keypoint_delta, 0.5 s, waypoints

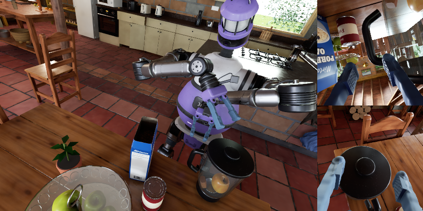R 282 323 408, 47 57 -67, -82 0 -57, 77. L 242 475 477, -34 42 -84, 93 0 -38, 40. Camera 1525, 8 58 81, 99 -14 0

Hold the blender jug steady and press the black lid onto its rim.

done
